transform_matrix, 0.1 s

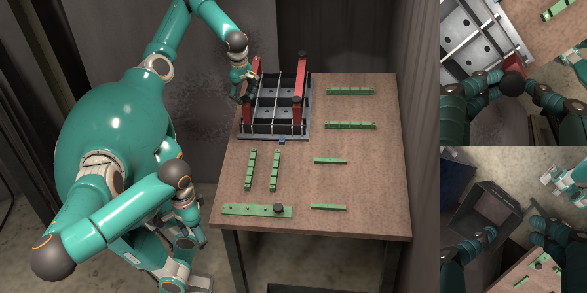R 310 -322 259, 0 0 -100, -68 73 0, 39, tips 0 -29 146, 12 27 147, -12 27 147. L 327 333 169, 0 0 -100, -61 -79 0, 23, tips 0 21 144, 12 -20 146, -12 -20 146. Base. Camera 652 -992 1267, -23 68 -69, 97 18 -14
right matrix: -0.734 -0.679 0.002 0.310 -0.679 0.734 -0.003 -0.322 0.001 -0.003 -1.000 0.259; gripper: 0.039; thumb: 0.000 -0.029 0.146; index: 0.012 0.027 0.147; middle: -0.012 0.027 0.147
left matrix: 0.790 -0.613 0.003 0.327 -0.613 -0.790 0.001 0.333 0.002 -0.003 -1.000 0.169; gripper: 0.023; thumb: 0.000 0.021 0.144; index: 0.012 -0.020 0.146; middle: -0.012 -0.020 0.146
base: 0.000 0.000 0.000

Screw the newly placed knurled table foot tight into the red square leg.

right matrix: -0.734 -0.679 0.002 0.310 -0.679 0.734 -0.003 -0.322 0.000 -0.003 -1.000 0.259; index: 0.012 0.028 0.147; middle: -0.012 0.028 0.147
left matrix: 0.410 -0.912 0.003 0.327 -0.912 -0.410 0.000 0.332 0.002 -0.003 -1.000 0.170; gripper: 0.008; thumb: 0.000 -0.011 0.128; index: 0.012 0.006 0.135; middle: -0.012 0.004 0.135
